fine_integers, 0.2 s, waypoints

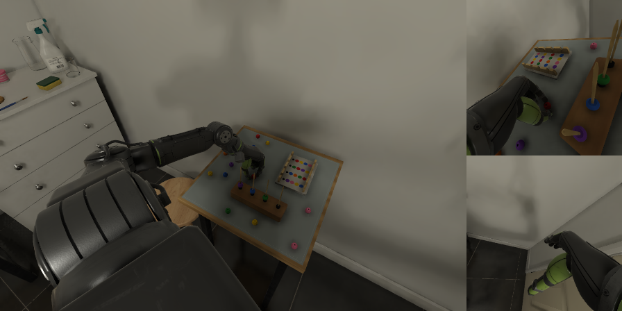R 465 -266 394, 0 0 -100, 100 0 0, 96, tips 15 -12 123, 21 106 124, 4 106 125, -13 107 122, -28 104 102. L 445 415 16, -4 -16 -99, -97 25 0, 8, tips 15 -30 125, 16 -62 126, 7 -44 74, -10 -40 66, -21 -39 59. Base. Head 51 46. Camera 73 64 636, 43 55 -72, 78 -62 0
46518,-26551,39448,-22207,-22197,19,9600,1495,-1203,12307,2111,10564,12424,395,10632,12533,-1254,10668,12163,-2814,10435,10223,44467,41528,1634,18394,-23790,1485,801,1509,-2997,12466,1556,-6237,12588,663,-4359,7418,-994,-4004,6596,-2109,-3905,5937,0,0,0,8975,7972

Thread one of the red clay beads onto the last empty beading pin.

46500,-26536,39452,-22207,-22201,1,9600,1492,-1200,12307,2112,10562,12425,393,10631,12533,-1256,10666,12164,-2815,10434,10224,44479,41525,1344,18426,-23834,1361,115,1510,-3341,12310,1595,-5734,12430,658,-4370,7365,-999,-4001,6581,-2160,-3883,5942,-9,-1,1,8957,7968
